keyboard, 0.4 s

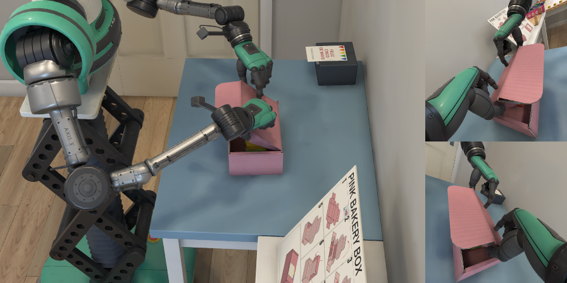R 50 1101 1254, 6 94 33, 60 -30 74, 24, tips 14 18 124, 15 71 125, 7 44 67, -10 40 60, -21 40 54. L 53 1102 1386, 4 94 -34, -56 30 77, 25, tips 14 -18 124, 15 -72 125, 7 -43 66, -10 -41 59, -21 -41 53. Base. Camera 2080, -3 67 74, 100 5 0

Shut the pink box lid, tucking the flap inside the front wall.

R> thumb 2 -2 0 index 0 1 1 middle 0 0 5 ring 0 0 3 little 0 0 3 L> thumb 1 3 0 index -1 -2 0 middle 0 0 4 ring 0 0 3 little -1 1 4
